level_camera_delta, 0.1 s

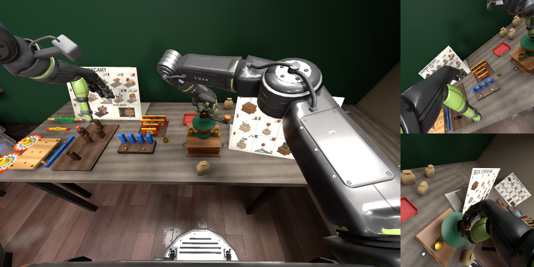R 17 341 442, 1 100 0, 97 0 26, 18, tips 16 30 124, 24 63 125, 6 63 125, -10 40 65, -21 39 59. L -293 231 330, 0 100 0, 0 0 -100, 96, tips 15 12 123, 21 -106 124, 4 -106 125, -13 -107 122, -28 -104 102. Base. Head 0 47. Camera 559, 0 73 69, 100 0 0

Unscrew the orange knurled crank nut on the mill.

R502499501500445500484t500510498i499495498m500496499r500500497l501500498 L501500499500500500500 B500500500
